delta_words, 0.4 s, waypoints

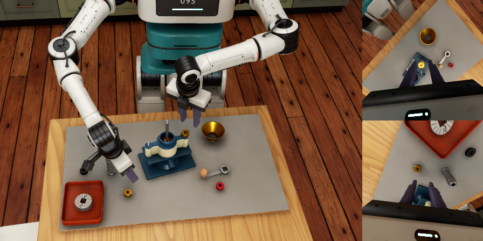R -129 1167 793, 23 96 17, -57 0 82, 40. L 63 1049 926, 8 99 15, 87 0 -49, 37. Base. Camera 1254, 2 75 66, 100 -3 0

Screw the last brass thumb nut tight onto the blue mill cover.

R left 7 down 24 near 35 tipnear 10 ccw 7 tipleft 13 L right 10 away 10 tipaway 11 ccw 37 tipright 2 B500500500
